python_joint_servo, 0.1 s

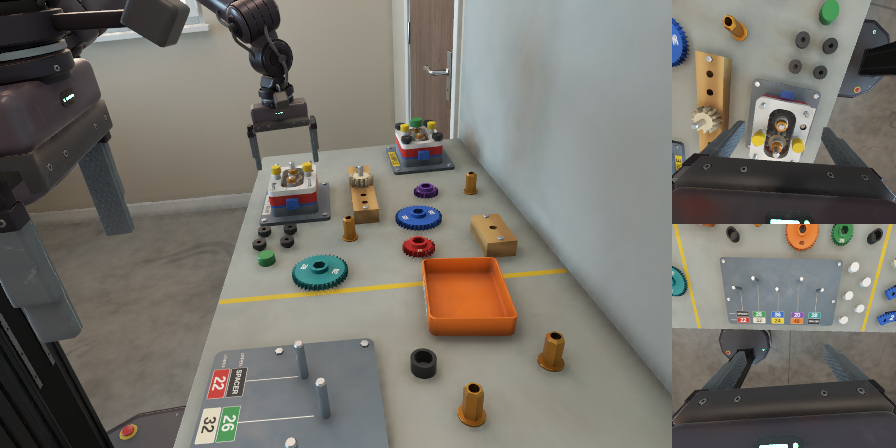R joints 14 137 -9 117 -74 44 113, 339 -436 314, 0 0 -100, 0 -100 0, 110. L joints 119 40 -128 107 -66 16 63, 473 203 127, 1 -1 -100, -100 0 -1, 110. Torso joints 765. Base. Camera 483 -712 470, 8 87 -49, 99 -14 -9
right.servo_j([0.246, 2.383, -0.159, 2.036, -1.298, 0.762, 1.973])
right.gripper.move(0.110)
left.servo_j([2.080, 0.698, -2.228, 1.864, -1.152, 0.275, 1.101])
left.gripper.move(0.110)
torso.move(0.765)
base.move(0.000, 0.000, 0.000)

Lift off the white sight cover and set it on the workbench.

right.servo_j([0.245, 2.384, -0.159, 2.033, -1.298, 0.763, 1.970])
left.servo_j([2.064, 0.764, -2.235, 1.830, -1.180, 0.261, 0.907])
